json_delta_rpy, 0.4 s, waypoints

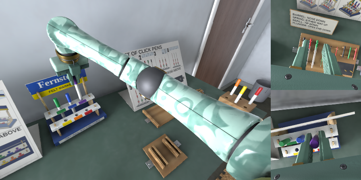R 701 -80 205, 34 5 -94, 13 -99 0, 13. L 416 443 242, 42 0 -91, 0 -100 0, 26. Base. Head -33 37. Camera 200 -48 482, 67 -44 -60, -55 -84 0

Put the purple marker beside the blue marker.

{"right": {"position": {"x": -0.3, "y": -0.3, "z": -8.1}, "grip": 0.00}, "left": {"position": {"x": -0.1, "y": -0.1, "z": 0.1}}, "head": {"pan": 0.2, "tilt": 0.0}}
